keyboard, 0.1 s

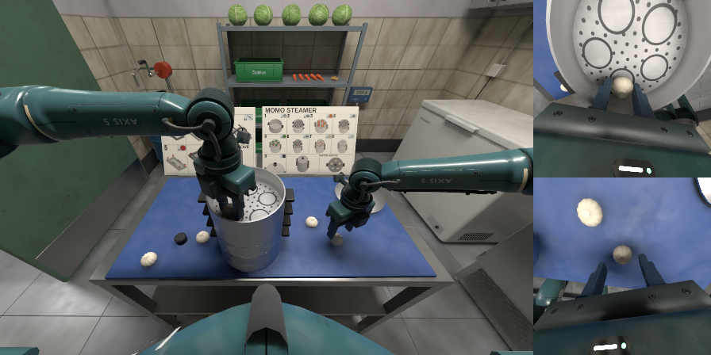R 216 454 300, -1 100 0, 92 1 39, 56. L -77 305 254, 1 100 0, 82 0 -57, 35. Base. Head 0 40. Camera 525, 0 64 77, 100 0 0

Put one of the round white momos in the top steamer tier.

R> f4 L> f2 w1 x2
